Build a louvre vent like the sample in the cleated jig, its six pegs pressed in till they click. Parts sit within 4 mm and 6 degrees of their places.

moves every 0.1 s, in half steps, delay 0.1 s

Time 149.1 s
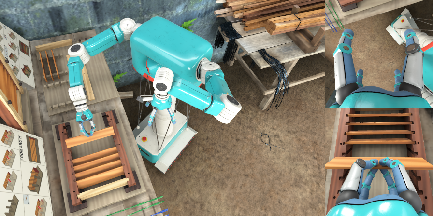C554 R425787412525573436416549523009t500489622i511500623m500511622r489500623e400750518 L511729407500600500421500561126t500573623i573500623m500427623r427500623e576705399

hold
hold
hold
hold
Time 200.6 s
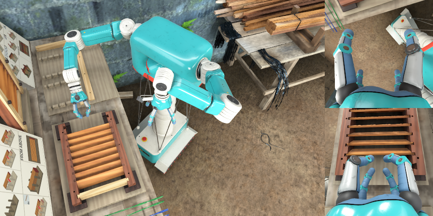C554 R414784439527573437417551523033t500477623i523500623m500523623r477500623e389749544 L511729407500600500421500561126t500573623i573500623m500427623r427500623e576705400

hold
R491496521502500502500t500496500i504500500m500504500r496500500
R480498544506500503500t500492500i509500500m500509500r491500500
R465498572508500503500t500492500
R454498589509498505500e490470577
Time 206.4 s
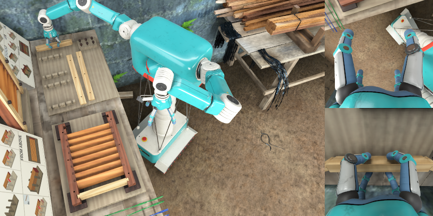C554 R333804598501600500408501538050t500468623i532500623m500532623r468500623e400725601 L511729407500600500421500561126t500573623i573500623m500427623r427500623e576705400

hold
Rt500505500i496500500m500496500r504500500
Rt500506500m500495500r505500500
Rt500506500i496500500r505500500
Rt500506500i496500500m500495500r505500500
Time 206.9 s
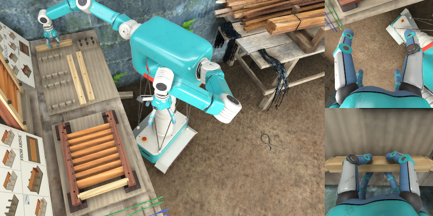C554 R333804598501600500408501538042t500473623i529500623m500528623r472500623e400725601 L511729407500600500421500561126t500573623i573500623m500427623r427500623e576705400

Rt500506500i496500500m500495500r505500500
Rt500506500i496500500m500495500r505500500
Rt500500499i496500500m500495500r505500500
Rt500499499i496500500m500499500r500500499
Ri495500500m500500499r500500499
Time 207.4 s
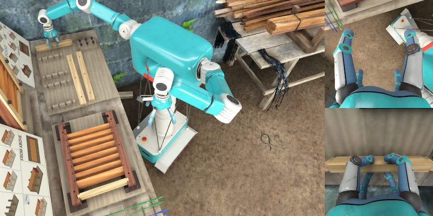C554 R333804598501600500408501538033t500477624i524500623m500523624r476500624e400725601 L511729407500600500421500561126t500573623i573500623m500427623r427500623e576705400

Rt500507498i495500498m500494497r507500497
Rt500511496i489500495m500487495r514500495
Ri489500495r514500495
Rt500509497
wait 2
R500474502
R502446500500498500500
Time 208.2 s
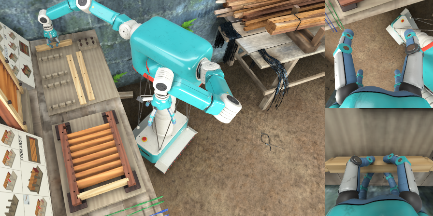C554 R333804598501600500408501538029t500479623i522500623m500522623r478500623e400725601 L511729407500600500421500561126t500573623i573500623m500427623r427500623e576705400

R505414493500494500500
R513398479500488500500t500509496i489500495m500488495r513500495
R529416447500472500500t500510496i488500495m500486495r515500494
R545452417500454500500t500512495i486500494m500484493r517500493
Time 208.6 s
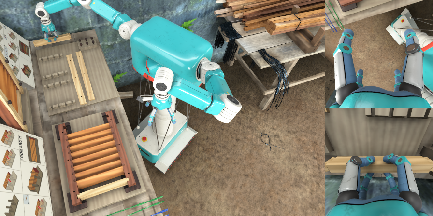C554 R334789596501600500406501534029t500479623i522500623m500522623r478500623e403717602 L511729407501600500421500561126t500573623i573500623m500427623r427500623e576705400

R553478400498444500500
R556492394498440500500
R556498392500440500500
R556498394500440500500m501484493
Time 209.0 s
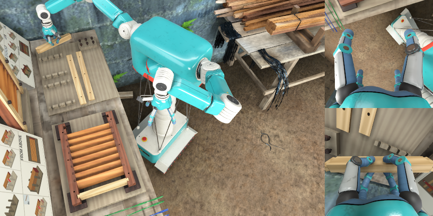C554 R344783576501600500400501496029t500479623i521500622m500522623r478500623e407707603 L511729407501600500421500561126t500573623i573500623m500427623r427500623e576705400

R556498394498440500500
R556500394498440500500
R556500394498440500500
R556498394498440500500
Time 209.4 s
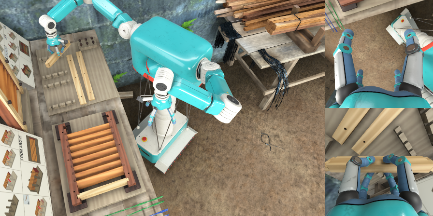C554 R356783553501600500412501453029t500479623i521500622m500522623r478500623e405710602 L511729407500600500421500561126t500573623i573500623m500427623r427500623e576705400

R558498392498440500500e464550469
R556498394498442500500e459552454
R556498394498442500500e459554444
R556500394500440502500t500512494i486501494m501484493r517501492
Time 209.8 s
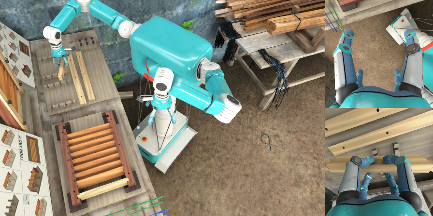C554 R368783530501600499441500419029t500479623i521500622m500522623r478500623e398720595 L511729407500600500421500561126t500573623i573500623m500427623r427500623e576705400

R556498394500440502500
R558498392498440500500
R558500392498440500500
R556500394498440500500
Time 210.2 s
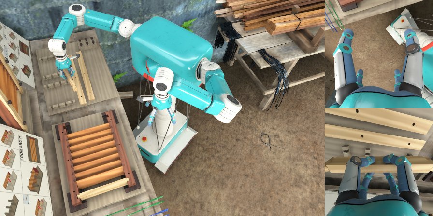C554 R380784506501600499481499402029t500480623i521500622m500522623r478500623e390733579 L511729407500600500421500561126t500573623i573500623m500427623r427500623e576705400

R556498396498442502500i487501494m501484493r517501492
R556498394498442502500i487501494m501484493r517501492
R558498394500440502500i487501494m501484493r517501492
R558498394500440500500i487501495m501484493r517501492
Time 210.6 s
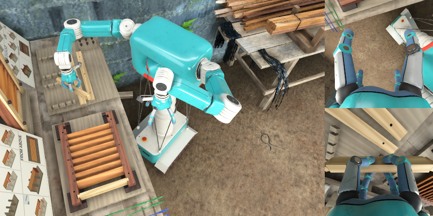C554 R391784483501600499526498403029t500480623i521500622m500522623r478500623e387741556 L511729407500600500421500561126t500573623i573500623m500427623r427500623e576705400

R558498394498440500500i487501495m502484493r517501492
R556498394498440500500i487501495m502484493r517501492
R556498396498442502500i487501494m502484493r517501492
R555498398498442502500i487501494m502484493r517501492
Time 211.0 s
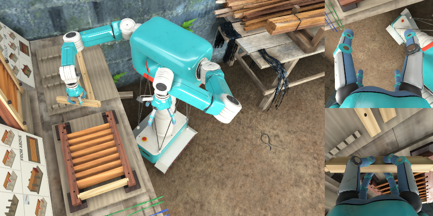C554 R403785460502600499565498424029t500480623i521500623m500521623r478500623e392743531 L511729407500600500421500561126t500573623i573500623m500427623r427500623e576705400

R550500412498448500500i487501494m502484493r517501492
R539506428498460500500i487501495m502484493r517501492
R521514458498476502500i487502495m502484493r517501492
R510520483i487502495m502484493r517502492e510500487
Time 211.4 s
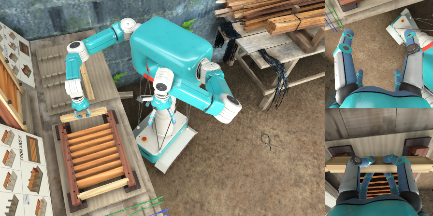C554 R413786441502600499588498453029t500480623i521500622m500522623r478500623e402742512 L511729407500600500421500561126t500573623i573500623m500427623r427500623e576705400

R502512498498498500500i487502494m502484493r517502492e500502500
Ri487502494m502484493r517502492
Ri487502494m502484493r517502492
Ri487502495m502484493r517502492
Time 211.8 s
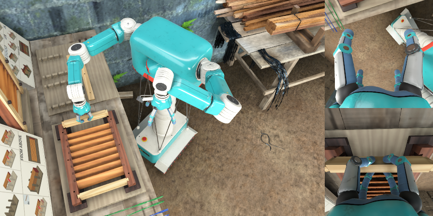C554 R415789438502600499591498458029t500480623i521500623m500521623r478500623e403743510 L511729407500600500421500561126t500573623i573500623m500427623r427500623e576705400

Ri487502495m502484493r517502492
Ri487502495m502484493r517502492
Ri487502494m502484493r517502492
Ri487502494m502484493r517502492
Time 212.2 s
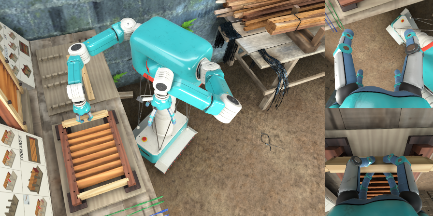C554 R415789438502600498591498458029t500480623i521500623m500521623r478500623e403743511 L511729407500600500421500561126t500573623i573500623m500427623r427500623e576705400

Ri487502494m502484492r517502492
Ri487502495m502484493r517502492
Ri487502495m502484493r517502492
R502498500503498504500i487502495m502484493r517502492
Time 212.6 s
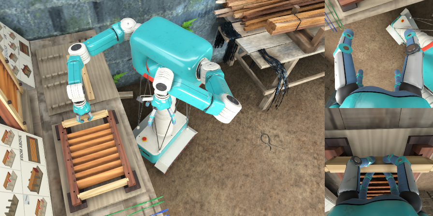C554 R415789438502600498590498458028t500480623i521500623m500521622r478500623e403743511 L511729407500600500421500561126t500573623i573500623m500427623r427500623e576705400

R502500498505498507500i487502494m502484493r517502492
R502502498i487502494m503484493r517502492
R502504500i487502494m503484493r517502492
R500506502i487502494m503484492r517502492
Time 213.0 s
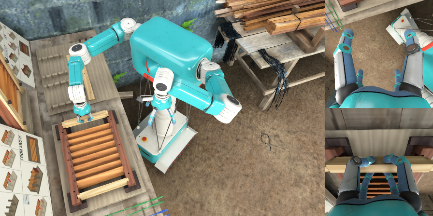C554 R415790438499600501591501458028t500480623i521500623m500521622r478500623e404743509 L511729407500600500421500561126t500573623i573500623m500427623r427500623e576705400

R500506502i487502494m503484492r517502492
R502506502i487502494m503484492r517502492
R502508502i487502494m503484493r517502492
R502508500i487502494m503484493r517502492
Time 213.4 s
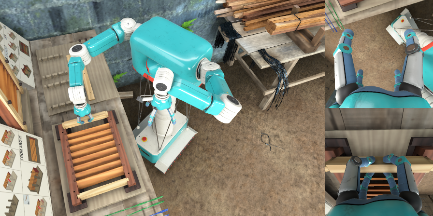C554 R414792438499600501591501458028t500480623i521500623m500521622r478500623e404744509 L511729407500600500421500561126t500573623i573500623m500427623r427500623e576705400

R502508500i487502494m503484493r517502492
R502506502i487502495m503484493r517502492
R500508502i487502495m503484493r517502492
R500508502i487502494m503484492r517502492
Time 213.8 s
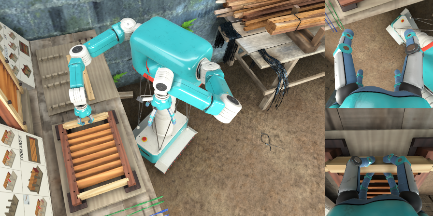C554 R415794438499600501591501458028t500480623i521500623m500521622r478500623e405745509 L511729407500600500421500561126t500573623i573500623m500427623r427500623e576705400

R502508500i487502494m503484493r517502492
R502508500i487502494m503484493r517502492
R500508502i487502494m503484492r517502492
R500508502i487502494m503484492r517502492
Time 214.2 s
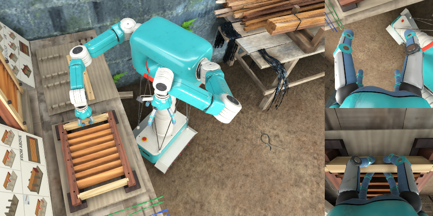C554 R415797438499600501591501458028t500480623i521500623m500521622r478500623e405746509 L511729407500600500421500561126t500573623i573500623m500427623r427500623e576705400

R502508502i487502494m503484492r517502492
R502508502i487502494m503484493r517502492
R502506502i487502495m503484493r517502492
R502506500i487502495m503484493r517502492
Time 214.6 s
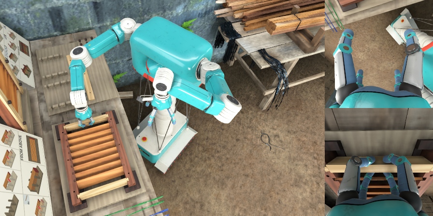C554 R415799438499600501591501458028t500480623i521500622m500521622r478500623e405748509 L511729407500600500421500561126t500573623i573500623m500427623r427500623e576705400

R502504500i487502495m503484493r517502492
R502502502i487502494m503484492r517502492
Ri487502494m503484492r517502492
Ri487502495m503484493r517502493
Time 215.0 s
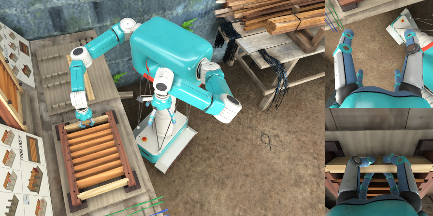C554 R415801438499600501591501458028t500480623i521500622m500521622r478500623e405748509 L511729407500600500421500561126t500573623i573500623m500427623r427500623e576705400

Ri487502494m503485493r517502492
Rt500509496i490502496m503488495r513502494
Rt500503499i497501499m501496499r505501499
Rt500499500i501500500m500501500r499500500
Rt500498500i502500500m500502500r498500500
Rt500497500i503500500m500503500r497500500
Rt500496500i504500500m500504500r496500500
Rt500491500i509500500m500509500r492500500
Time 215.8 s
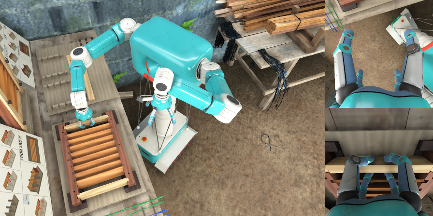C554 R415801438499600501591501458035t500476623i524500623m500525623r475500623e405748509 L511729407500600500421500561126t500573623i573500623m500427623r427500623e576705400

Rt500493500i507500500
Rm500504500r496500500
hold
R500494500
R500482500
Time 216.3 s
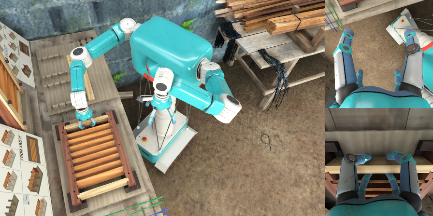C554 R415801438499600501591501458050t500469623i532500623m500532623r468500623e405749509 L511729407500600500421500561126t500573623i573500623m500427623r427500623e576705400

R502468500
R502450502
R502436502
R502434502
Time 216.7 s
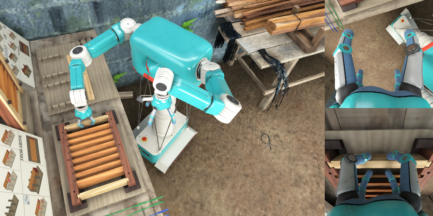C554 R415795438499600501591501458049t500469623i532500623m500532623r468500623e405746509 L511729407500600500421500561126t500573623i573500623m500427623r427500623e576705400

R502444502
R502466502
hold
hold
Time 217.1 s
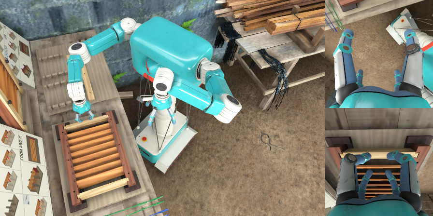C554 R415784438499600501591501458049t500469623i532500623m500532623r468500623e404740509 L511729407500600500421500561126t500573623i573500623m500427623r427500623e576705400

hold
hold
R494498519500508500500t500495500i504500500m500505500r495500500
R485500542500520500500t500491500i509500500m500509500r491500500
R473500571500534502500e458506563
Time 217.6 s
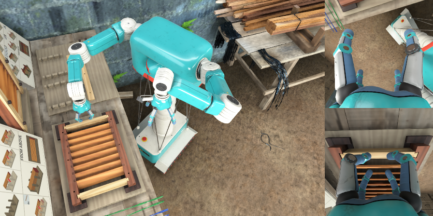C554 R414784439499600501590501456051t500468623i532500623m500532623r468500623e403741510 L511729407500600500421500561126t500573623i573500623m500427623r427500623e576705400

R468500591500544502500t500495500e451506582
R465500600500550500500e451504599
R462502606500552500500e456504605
R460502608500552500500
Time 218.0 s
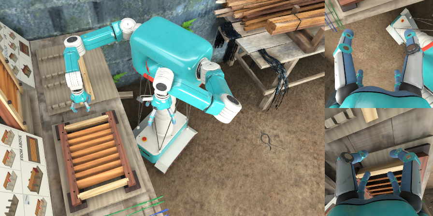C554 R408785457498600501573502431067t500460623i540500623m500540623r460500623e394742527 L511729407500600500421500561126t500573623i573500623m500427623r427500623e576705400

R463500604500552500500
R463500604500552500500
R463502604500552500500
R463502604500552500500
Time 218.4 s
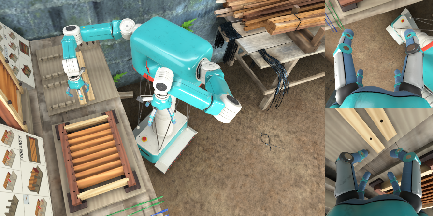C554 R399786480498600501541501409067t500460623i540500623m500540623r460500623e387741550 L511729407500600500421500561126t500573623i573500623m500427623r427500623e576705400

R463500602500552500500
R462500606500552500500
R462502606500552500500
R463502604500552500500
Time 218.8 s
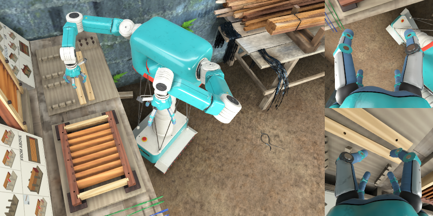C554 R391787502498600501503501400067t500460623i540500623m500540623r460500623e388736574 L511729407500600500421500561126t500573623i573500623m500427623r427500623e576705400

R463504600498548500500
R472516581498540500500
R479526558500530500500
R490530529
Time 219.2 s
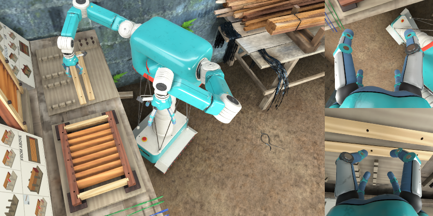C554 R384789522498600500468500405067t500459623i540500623m500540623r460500623e396724593 L511729407500600500421500561126t500573623i573500623m500427623r427500623e576705400

R497526510500504500500
R500514502
R500504502
hold
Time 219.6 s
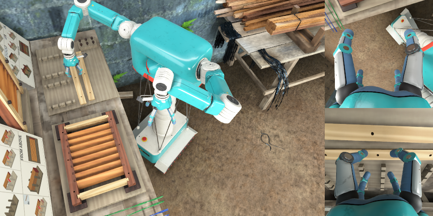C554 R382794526498600501462500407067t500459623i540500623m500540623r460500623e397724595 L511729407500600500421500561126t500573623i573500623m500427623r427500623e576705400

hold
hold
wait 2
R500508500500500498500
R498522500501500496500
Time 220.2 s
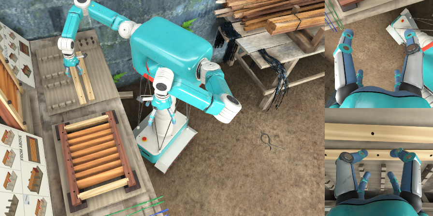C554 R382795526498600501462500407067t500459623i540500623m500540623r460500623e397724595 L511729407500600500421500561126t500573623i573500623m500427623r427500623e576705400

R498534500
R498540498500500498500
R500540500
R500538502
